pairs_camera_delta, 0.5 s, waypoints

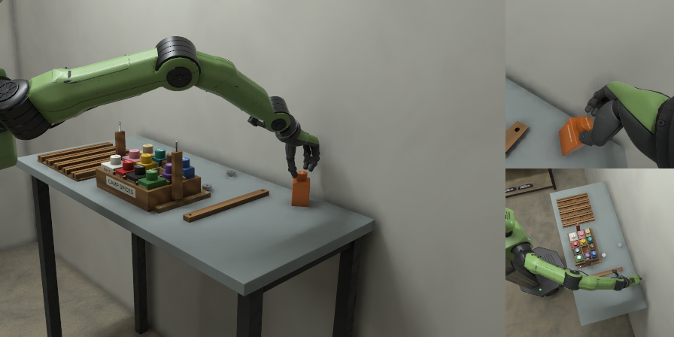R 132 2 1460, 8 90 44, 71 -36 61, 40, tips 15 19 124, 24 74 125, 6 74 126, -10 40 66. Base. Camera 557, 4 -95 -32

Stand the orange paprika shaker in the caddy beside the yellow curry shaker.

position x=+0 y=+10 z=+3 rotation rx=-0.6 ry=+0.8 rz=-0.1 grip=-9 thumb thumb_x=+0 thumb_y=+5 thumb_z=+0 index index_x=+0 index_y=-5 index_z=+0 middle middle_x=+0 middle_y=-5 middle_z=+0 ring ring_x=+0 ring_y=+0 ring_z=+0 | base forward=+0 left=+0 turn_left=+0.0
